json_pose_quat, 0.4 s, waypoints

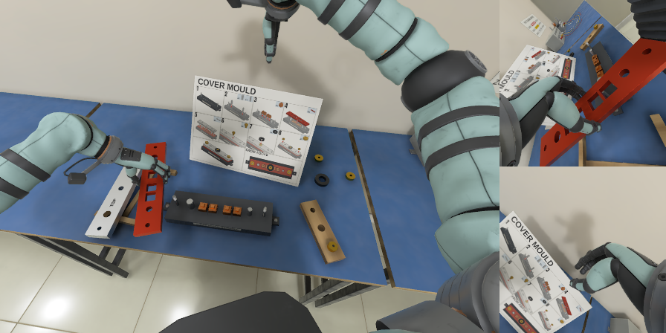R 600 -210 372, 3 -1 -100, 92 -39 3, 18, tips 12 24 105, 20 55 106, 5 55 106. L 506 127 116, 0 -2 -100, 6 100 -2, 53, tips 13 -5 105, 20 -71 105, 5 -71 105. Base. Head -16 45. Camera 129 -22 580, 60 -19 -78, -27 -96 3
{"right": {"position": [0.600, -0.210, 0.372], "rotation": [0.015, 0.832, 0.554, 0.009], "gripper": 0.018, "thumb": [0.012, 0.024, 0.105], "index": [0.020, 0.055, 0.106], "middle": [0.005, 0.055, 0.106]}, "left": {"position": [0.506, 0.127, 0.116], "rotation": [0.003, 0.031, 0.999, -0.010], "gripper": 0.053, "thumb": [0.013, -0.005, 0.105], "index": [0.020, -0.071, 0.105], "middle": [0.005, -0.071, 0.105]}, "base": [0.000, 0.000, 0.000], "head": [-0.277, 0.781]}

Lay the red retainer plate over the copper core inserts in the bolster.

{"right": {"gripper": 0.019, "thumb": [0.013, 0.023, 0.105], "index": [0.020, 0.054, 0.106], "middle": [0.005, 0.054, 0.106]}, "left": {"position": [0.472, 0.063, 0.126], "rotation": [0.004, -0.213, 0.977, -0.008], "gripper": 0.038, "thumb": [0.014, -0.029, 0.102], "index": [0.019, -0.058, 0.104], "middle": [0.005, -0.059, 0.103]}}
